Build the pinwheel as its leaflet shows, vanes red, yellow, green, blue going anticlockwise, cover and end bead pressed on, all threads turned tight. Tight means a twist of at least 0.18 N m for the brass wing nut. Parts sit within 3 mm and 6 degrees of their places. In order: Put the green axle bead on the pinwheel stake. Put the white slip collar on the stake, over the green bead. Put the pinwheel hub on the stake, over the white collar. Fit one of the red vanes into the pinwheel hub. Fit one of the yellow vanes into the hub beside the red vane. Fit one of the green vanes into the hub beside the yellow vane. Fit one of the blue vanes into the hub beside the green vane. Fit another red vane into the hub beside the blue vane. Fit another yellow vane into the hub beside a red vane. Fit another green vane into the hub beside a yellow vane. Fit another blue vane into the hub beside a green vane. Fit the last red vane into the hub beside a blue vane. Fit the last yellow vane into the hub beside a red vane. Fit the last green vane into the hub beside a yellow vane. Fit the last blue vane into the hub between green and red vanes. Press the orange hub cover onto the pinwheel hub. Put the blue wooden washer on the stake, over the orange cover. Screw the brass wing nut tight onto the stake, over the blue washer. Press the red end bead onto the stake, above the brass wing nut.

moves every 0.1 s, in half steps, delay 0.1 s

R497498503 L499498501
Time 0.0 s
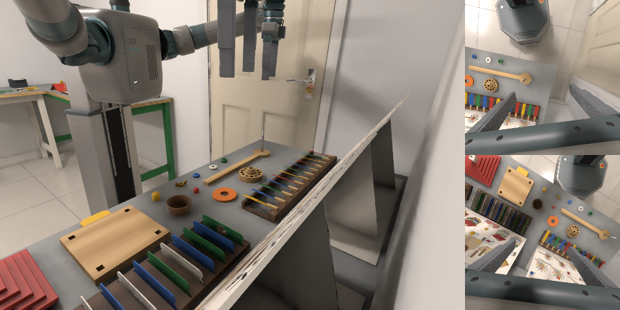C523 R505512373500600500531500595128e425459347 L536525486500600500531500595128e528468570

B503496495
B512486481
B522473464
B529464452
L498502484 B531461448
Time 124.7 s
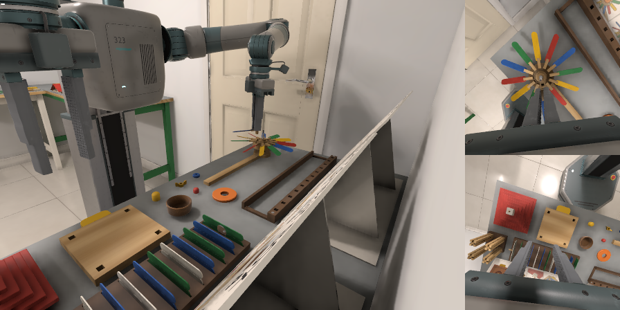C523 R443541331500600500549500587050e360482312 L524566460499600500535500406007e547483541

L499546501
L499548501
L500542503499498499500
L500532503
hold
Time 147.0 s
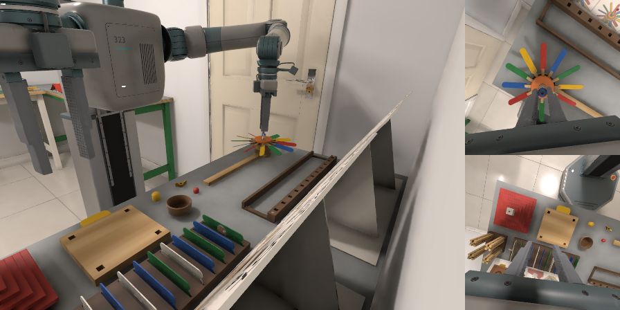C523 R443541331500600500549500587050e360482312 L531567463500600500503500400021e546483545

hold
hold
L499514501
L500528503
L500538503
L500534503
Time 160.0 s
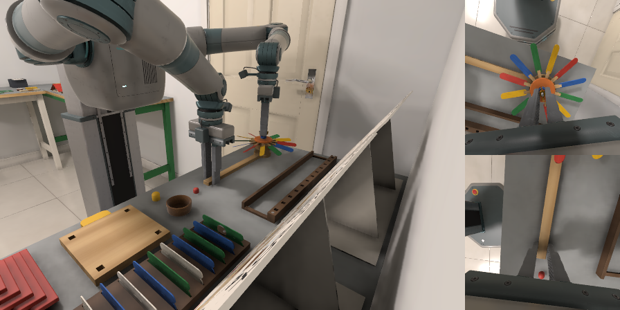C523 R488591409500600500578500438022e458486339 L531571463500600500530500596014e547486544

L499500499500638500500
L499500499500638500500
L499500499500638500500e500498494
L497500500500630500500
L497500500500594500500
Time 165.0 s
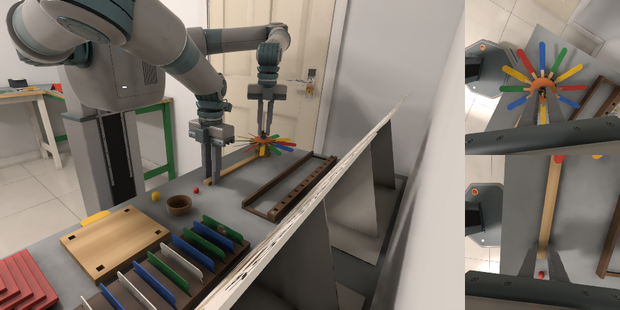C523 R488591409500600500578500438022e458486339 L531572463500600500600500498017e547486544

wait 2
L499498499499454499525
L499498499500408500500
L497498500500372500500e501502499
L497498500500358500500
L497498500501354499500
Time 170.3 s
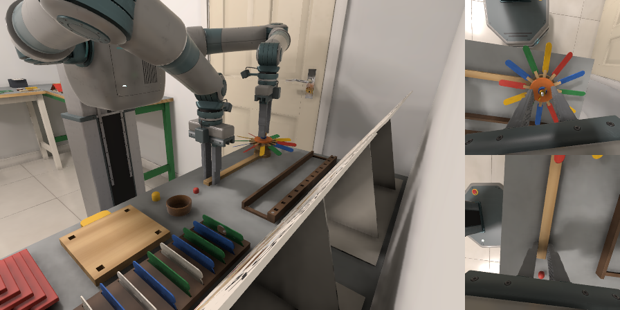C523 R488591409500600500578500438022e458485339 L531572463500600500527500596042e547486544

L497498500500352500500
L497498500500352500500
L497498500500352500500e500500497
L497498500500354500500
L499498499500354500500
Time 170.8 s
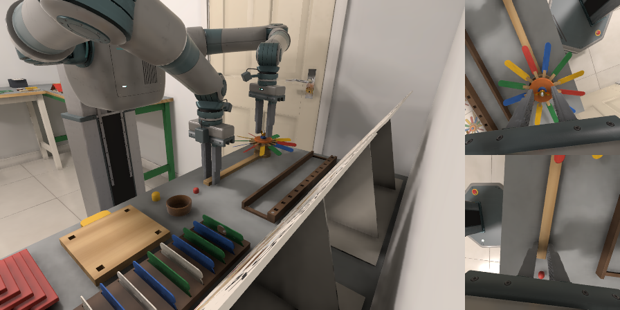C523 R488591409500600500578500438022e458486339 L531572463500600500431500572042e547487544

L497498500500352500500e500500494
L499498501500360500500
L497498500500398500500
L497498500500450500475
L497498500500524500500
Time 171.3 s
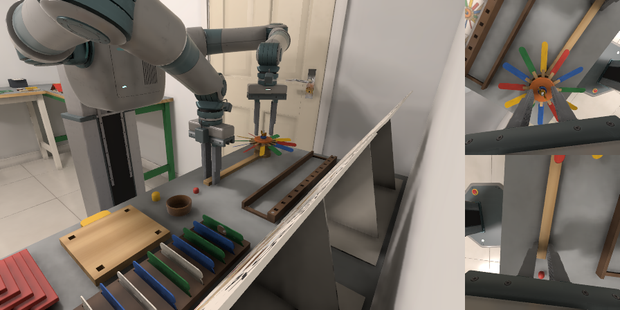C523 R488591409500600500578500438022e458486339 L531572463500600500401500490042e547487544

L497498500500584500500e501498499
L497498500500624500500
L499498499500640500500
L499498499500646500500e501498496
L499498499500648500500
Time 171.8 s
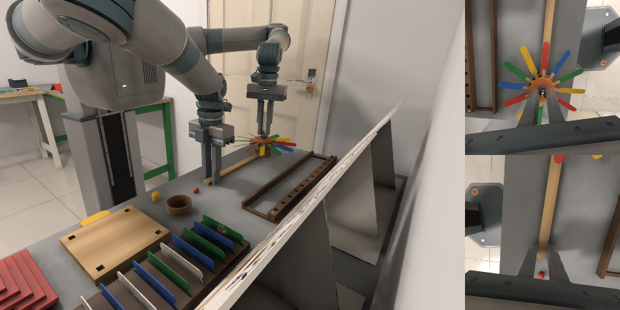C523 R488591409500600500578500438022e458486339 L531572463500600500414500551017e547487544

L497498500499648499500
L497498500499648499500e500502497
L497498500500648500500
L497498500500648500500e500496492
L497498500500648500500
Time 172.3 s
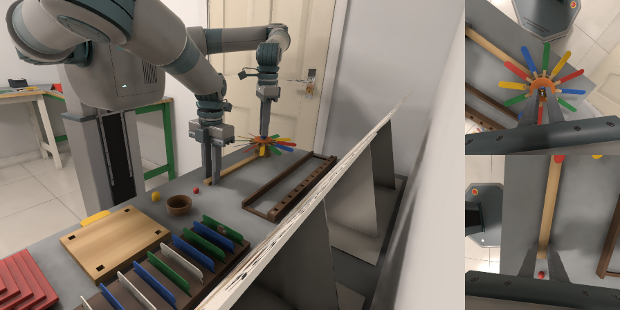C523 R488591409500600500578500438022e458486339 L531572463500600500500500600017e547487544

R497498500 L497498500500648500500
L497498500500648500500e501500499
L497498500500648500500
L497498500500648500500
L497498500500640500500e500498494
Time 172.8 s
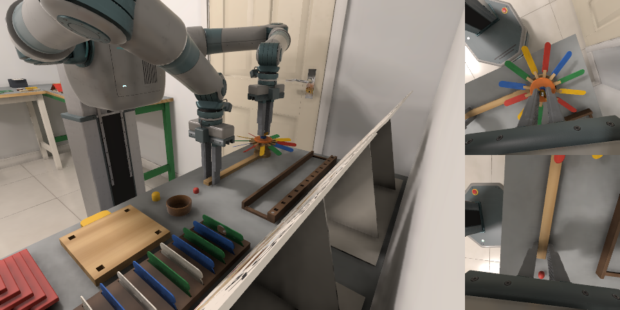C523 R488591409500600500578500438022e458485339 L531572463500600500586500551017e547486544

L497498500500602500500
hold
hold
hold
hold
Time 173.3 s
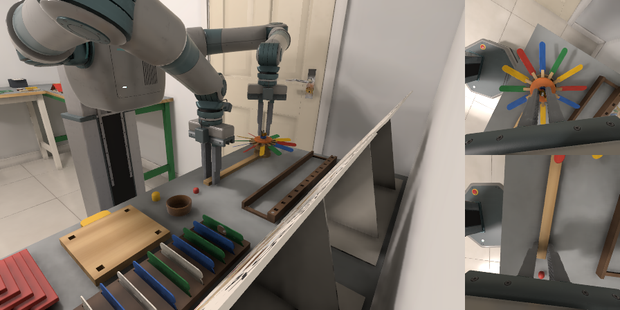C523 R488591409500600500578500438022e458486339 L531572463500600500600500499017e547486544

hold
L499496499500454500525
L499498499500408500500
L499498499501372499500
L497498500501358499500e501500493
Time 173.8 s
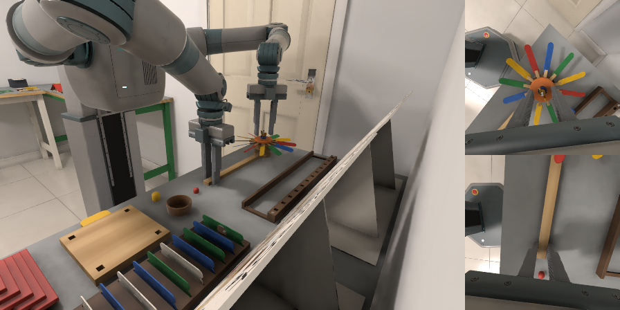C523 R488591409500600500578500438022e458486339 L531572462500600500596501527042e547486544

L497498500501354499500
L497498500500354500500
L497498500500354500500e501502501
L499498501500352500500
L497498500500352500500e500498494
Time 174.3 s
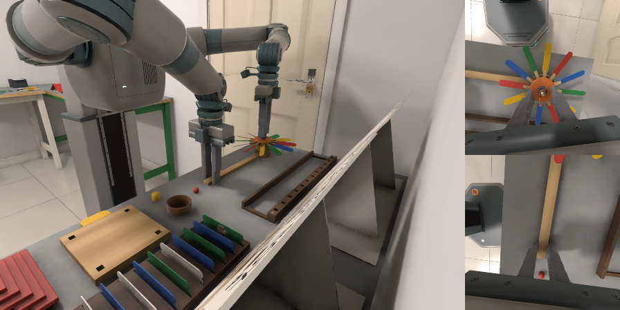C523 R488591409500600500578500438022e458486339 L531571462500600500528500596042e547487544

L497500500500352500500
L497498500500352500500
L497498500500352500500e500500497
L497498500501352499500
L497498500501352499500
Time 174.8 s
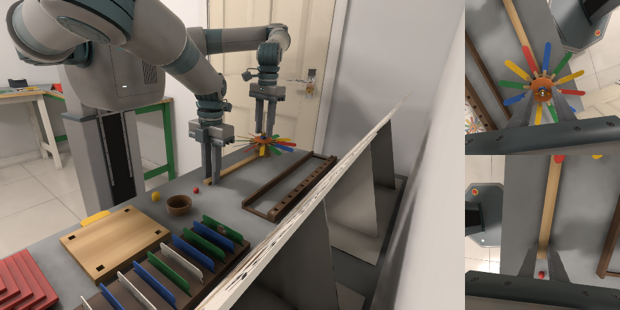C523 R488591409500600500578500438022e458486339 L531572463499600500431500572042e547487544

L497498500501352499500e501500499
L497498500499360499500
L497498500499400499500
L497498500500452500475
L499498499500524500500
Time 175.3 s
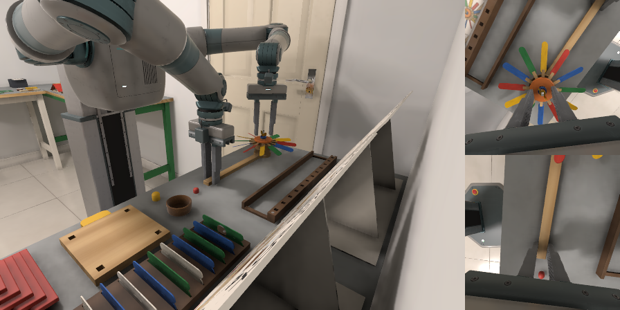C523 R488591409500600500578500438022e458486339 L531572463500600500400500490041e547487544

L499498499500584500500e501498499
L499498499500624500500
L497498500500640500500
L497498500500646500497e501502499
L497498500500646500496
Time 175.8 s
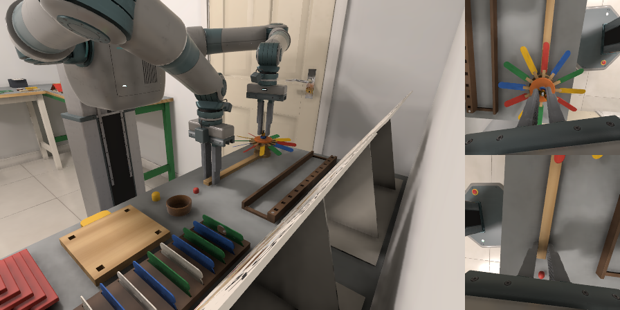C523 R488591409500600500578500438022e458485339 L531572463500600500414500551014e547487544

L497498500500648500500e500496494
L497498500500648500503
L497498500500648500500
L497498500500648500500e501502499
L497498500500648500497
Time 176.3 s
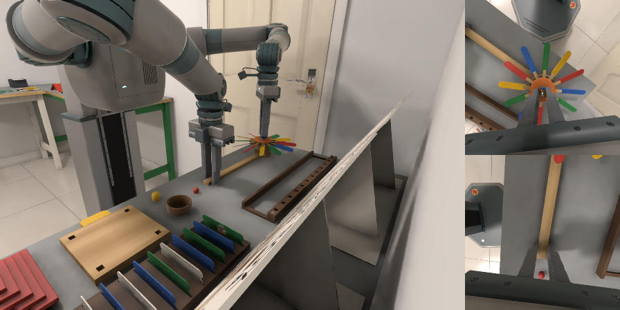C523 R488591409500600500578500438022e458486339 L531572463500600500500500600017e547487544

L497498500500648500500e501498499
L499498499500648500500
L499498499500648500500e501500499
L499498499500648500500
L497498500500640500500e500498494
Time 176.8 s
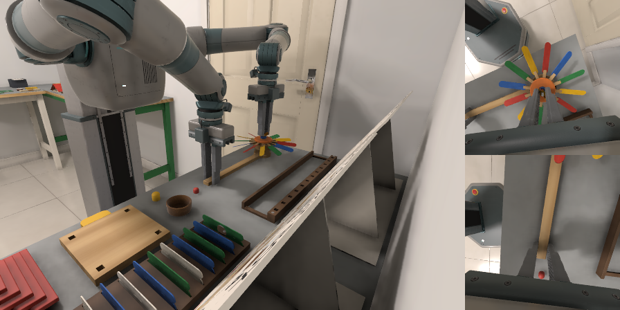C523 R488591409500600500578500438022e458485339 L531572463500600500586500551014e547487544

L497498500500602500503
hold
hold
hold
hold
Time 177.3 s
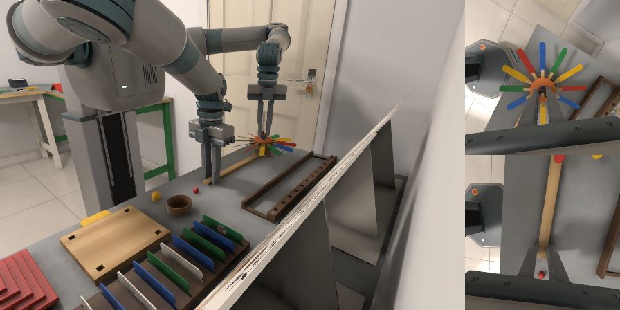C523 R488591409500600500578500438022e458486339 L531572463500600500600500499018e547486544

L497498500499500499497
L497498500500500500496
L497498500500500500492
L499498499500500500503
hold
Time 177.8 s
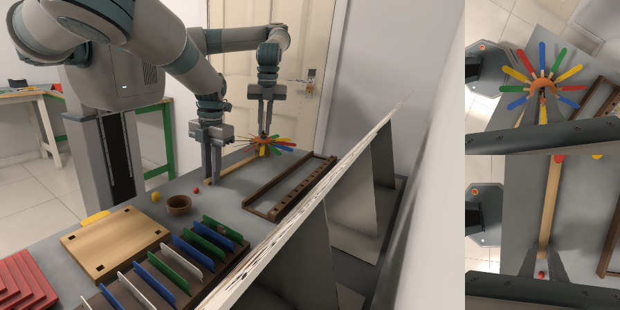C523 R488591409500600500578500438022e458486339 L531572463500600500600500498013e547486544

hold
L497498500
hold
hold
hold
L497498503
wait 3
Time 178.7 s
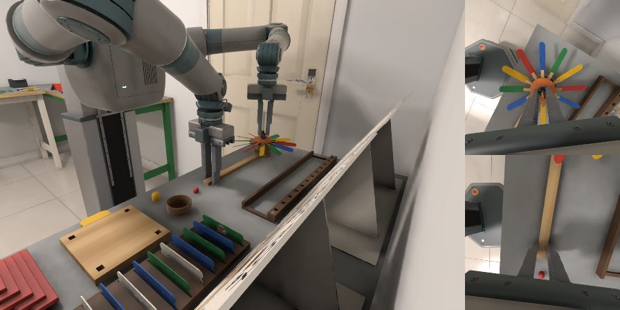C523 R488591409500600500578500438022e458486339 L531572463500600500600500498017e547486544

hold
L499498499500454500525
L499498499500408500500e501500499
L497498500500372500500
L497498500500358500500
L497498500500354500500e500498494
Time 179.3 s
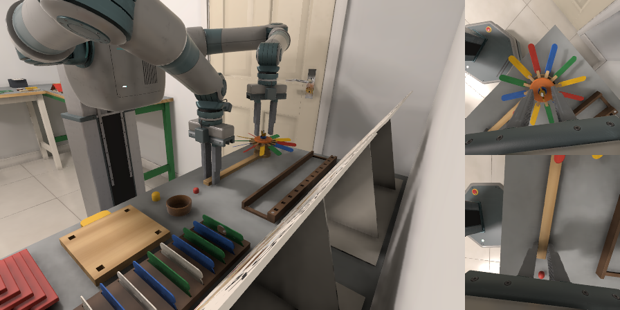C523 R488591409500600500578500438022e458486339 L531572463500600500593500536042e547486545

L497498500500352500500
L497498500500352500500
L497498500500354500500
L497498500500354500500e501502499
L497498500500352500500
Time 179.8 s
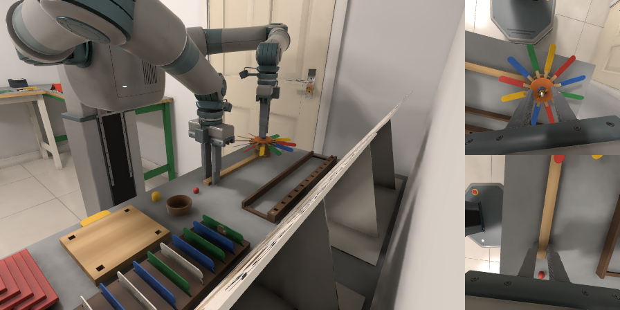C523 R488591409500600500578500438022e458486339 L531572463500600500517500599042e547487545

L499498499500352500500
L499498499500352500500e500498494
L499498499500352500500
L497498500500352500500
L497498500500352500500e501502499
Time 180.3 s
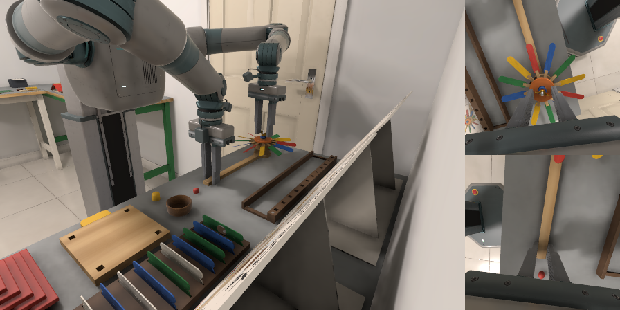C523 R488591409500600500578500438022e458486339 L531572463500600500424500565042e547487544

L497498500500360500500
L497498500500398500500
L497498500500452500475
L497498500500524500500
L497498500500584500500e500494494
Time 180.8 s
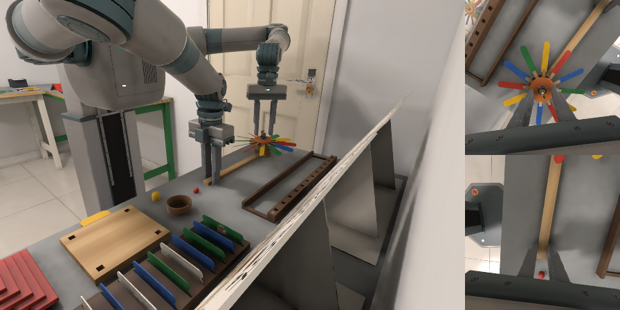C523 R488591409500600500578500438022e458485339 L531572463500600500401500488027e547487545

L497498500500624500500
L499498499500640500500
L497498500500646500497
L497498500500648500509e501502499
L497498500500648500500
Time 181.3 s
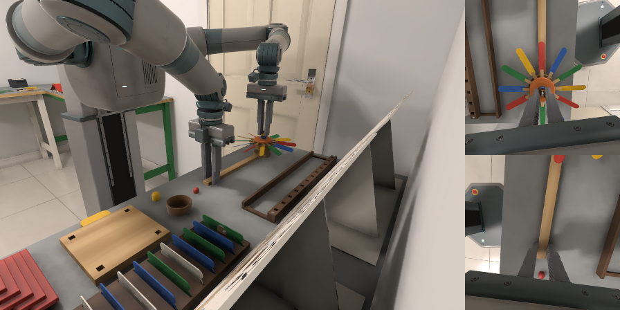C523 R488591409500600500578500438022e458486339 L531572463500600500420500559015e547487544

L497498500500648500500e501498499
L497498500500648500500
L497498500500648500500e500496494
L497498500500648500500
L497498500500648500500
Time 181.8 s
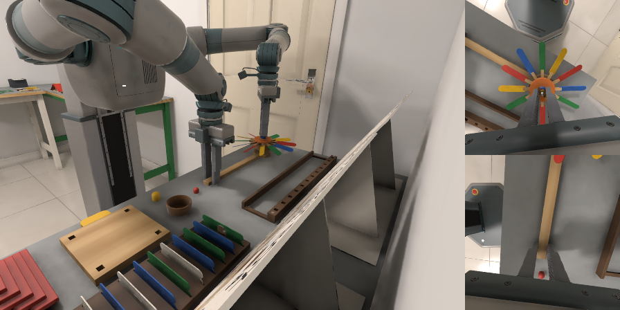C523 R488591409500600500578500438022e458485339 L531572463500600500510500599016e547487544

L497498500500648500500e501502499
L497498500500648500500
L497498500500648500500e501498499
L497498500500640500500
L499498501500602500500
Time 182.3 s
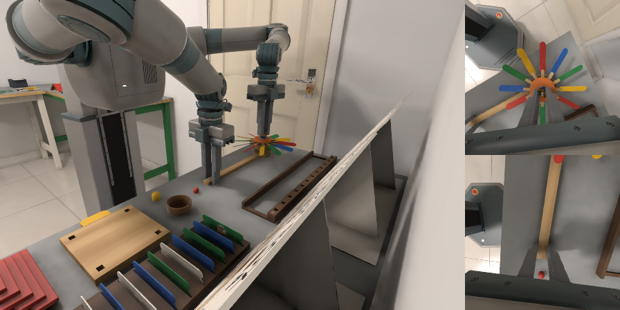C523 R488591409500600500578500438022e458485339 L531572463500600500591500542016e547487544

hold
hold
hold
hold
hold
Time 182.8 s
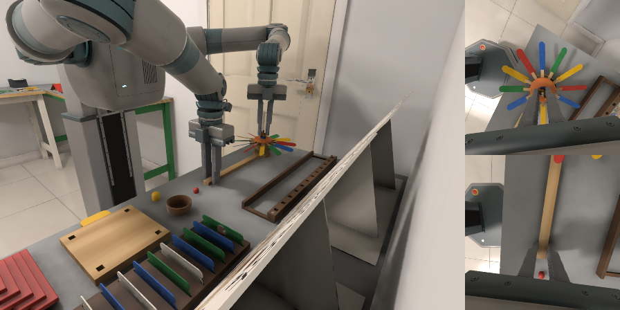C523 R488591409500600500578500438022e458486339 L531572463500600500600500498016e547487545

L499498499501454499526
L499498499501408499500e501496496
L499498499500372500500
L497496500500358500500
L497496500500354500500e500498497
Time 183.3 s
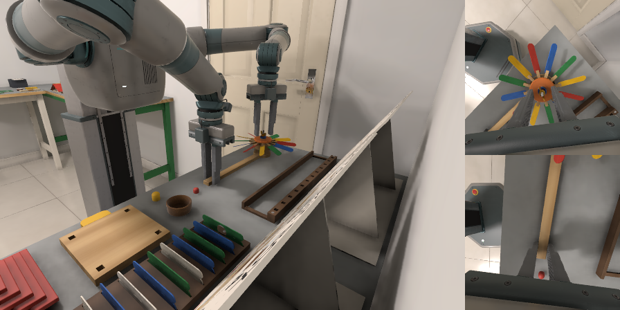C523 R488591409500600500578500438022e458486339 L531572463500600500593500536042e547487544

L497498500500354500500
L497498500500352500500
L497498500500352500500e500500494
L497498500500352500500
L497498500500352500500
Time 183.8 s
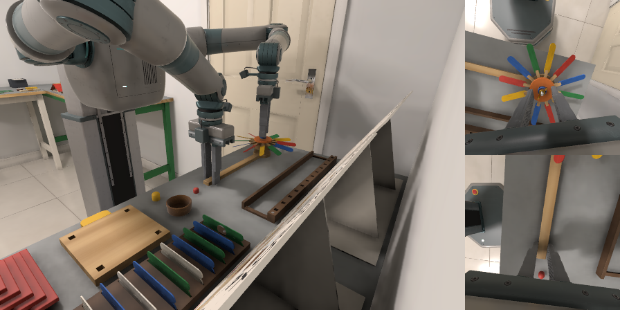C523 R488591409500600500578500438022e458486339 L531572463500600500517500599042e547487545

L497498500500352500500
L497498500500352500500e500498494
L497498500500354500500
L499498499501354499500
L497498500500352500500
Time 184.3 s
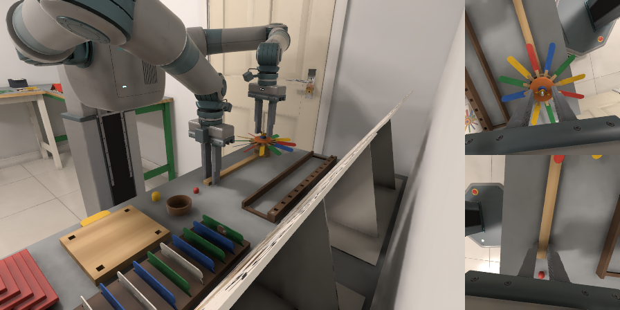C523 R488591409500600500578500438022e458486339 L531572463500600500424500565042e547486545

L499498499500360500500e501502499
L497498500500398500500
L497498500500450500474
L497498500500524500500
L497498500500584500500
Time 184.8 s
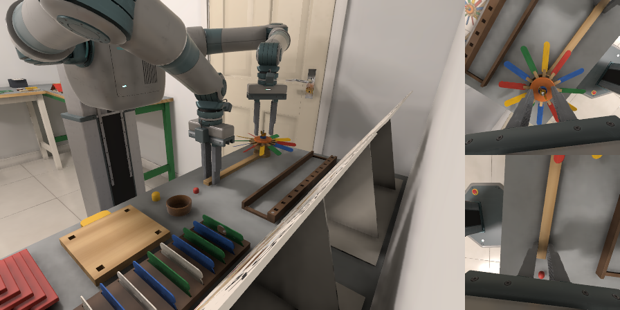C523 R488591409500600500578500438022e458486339 L531572463500600500401500488031e547487545

L497498500500624500500e501500499
L497498500500640500500
L499498499500646500500
L499498499500648500500e501498499
L499498499499648499500
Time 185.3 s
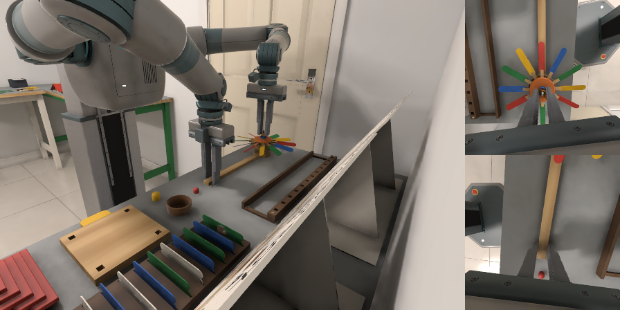C523 R488591409500600500578500438022e458485339 L531572463500600500420500559017e547487544

L497498500499648499500
L497498500500648500500e500498494
L497498500500648500500
L497498500500648500500
L497498500500648500500e501498499
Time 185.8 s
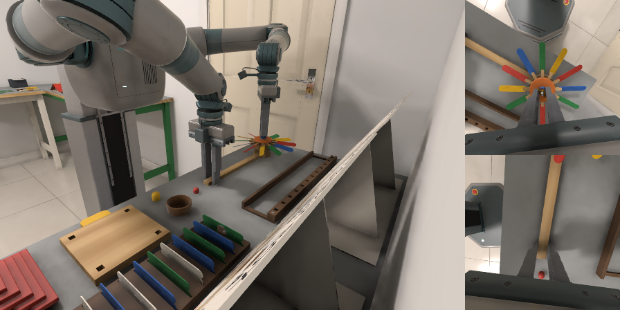C523 R488591409500600500578500438022e458486339 L531572463500600500510500599017e547487544

L497498500500648500500
L497498500500648500500
L497498500500648500500e501500499
L499498501500640500500
L499498501500602500500
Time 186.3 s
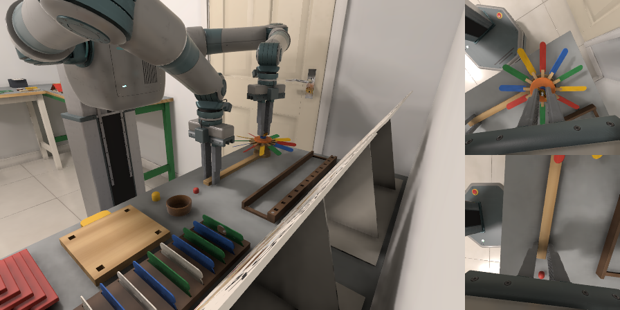C523 R488591409500600500578500438022e458486339 L531572463499600500591501542017e547487544

hold
hold
hold
L497498500500502497500
hold
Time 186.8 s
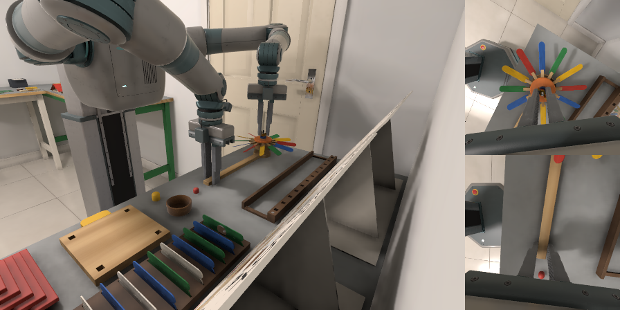C523 R488591409500600500578500438022e458486339 L531572463499600500600501498016e547487545

hold
L499498499500500500500
hold
hold
hold
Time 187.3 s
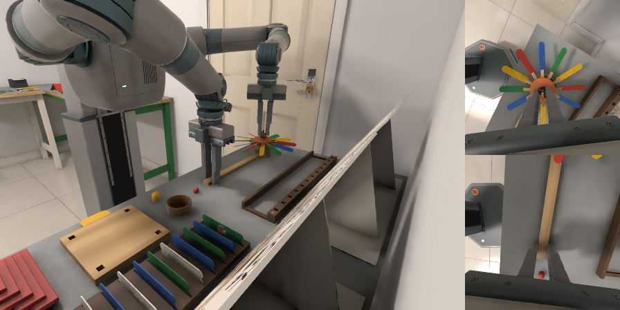C523 R488591409500600500578500438022e458486339 L531572463500600500600500498016e547487544

hold
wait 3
L499498499500454500526e500494494
L499498499500408500500
L499498499500372500500
L497498500500358500500
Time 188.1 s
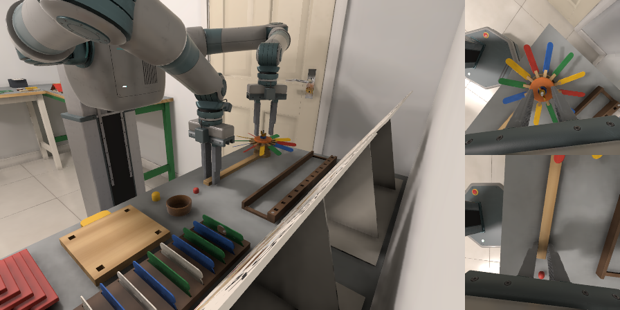C523 R488591409500600500578500438022e458486339 L531572463500600500596500527042e547486544

L497498500500354500500e501504499
L497498500500352500500
L497498500500352500500e500496494
L497498500500352500500
L497498500500352500500
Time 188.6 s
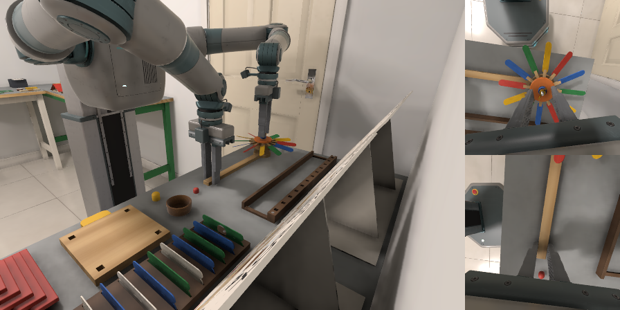C523 R488591409500600500578500438022e458485339 L531572463500600500527500596042e547487544

L497498500500352500500
L497498500500352500500e501500499
L497498500500352500500
L499498499500354500500
L497498500500354500500e500498494
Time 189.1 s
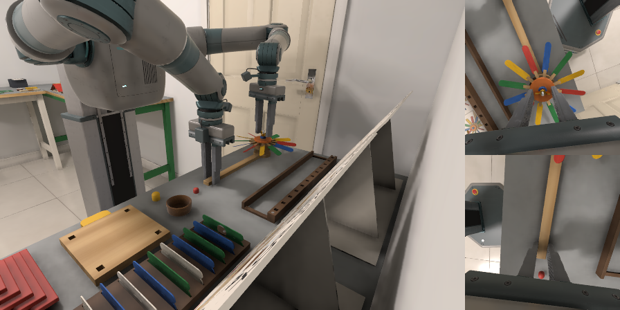C523 R488591409500600500578500438022e458485339 L531572463500600500431500572042e547487544

L499498499500352500500
L497498500500360500500
L497498500500398500500
L499498501500450500474
L497498500500516500500
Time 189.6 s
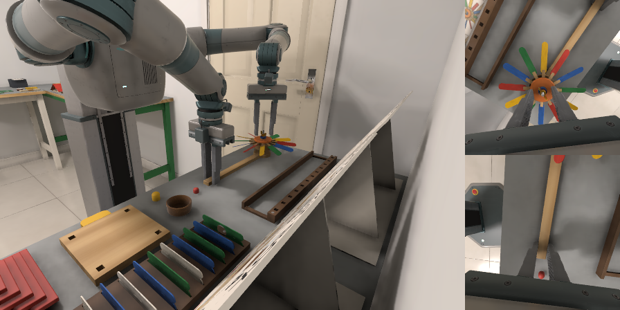C523 R488591409500600500578500438022e458486339 L531572463500600500400500490042e547487544

L497498500500570500500e501498499
L497498500500604500500
L497498500500618500500
L499498499500622500500e501498499
L500498500500622500500
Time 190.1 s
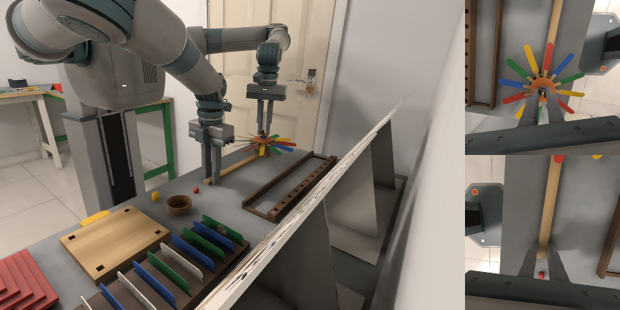C523 R488591409500600500578500438022e458485339 L531572463500600500409500541017e547487544

L500498500500622500500
L499498501500616500500
L497498500500586500500e500498494
hold
hold
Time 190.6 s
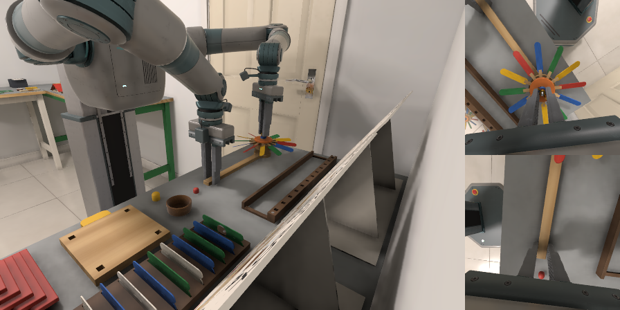C523 R488591409500600500578500438022e458486339 L531572463499600500463500593017e547487544

hold
hold
hold
L497498500499540499500
L497498500499578499500
L497498500500610500500e501502499
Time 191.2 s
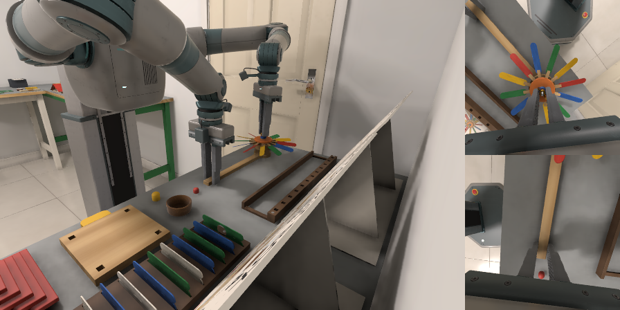C523 R488591409500600500578500438022e458486339 L531572463500600500471500596017e547486544

L497498500500620500500
L497498500500624500500
L497498500500626500500e501498499
L497498500500626500500
L497498500500620500500
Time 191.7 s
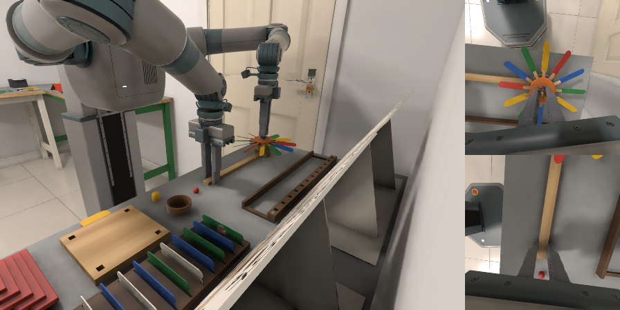C523 R488591409500600500578500438022e458486339 L531572463500600500549501587017e547487545

L497498500500588500500
hold
hold
hold
hold
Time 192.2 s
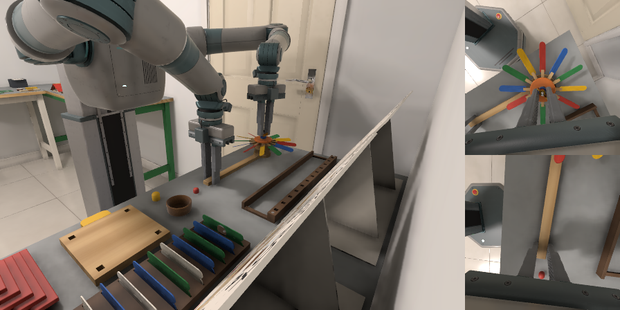C523 R488591409500600500578500438022e458486339 L531572463500600500587501549019e547487544

hold
L497498500501504499509
hold
hold
hold
hold
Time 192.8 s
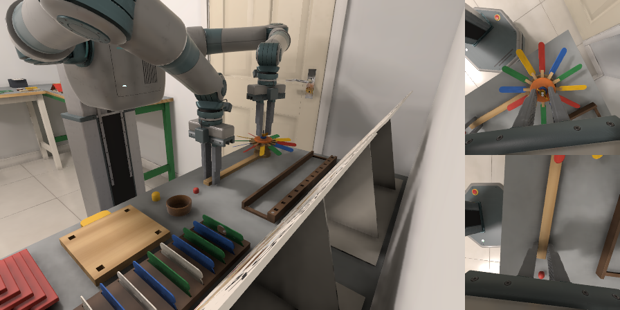C523 R488591409500600500578500438022e458485339 L531572463500600500588500548028e547487544

hold
R497498500500500500522
hold
hold
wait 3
R499486501
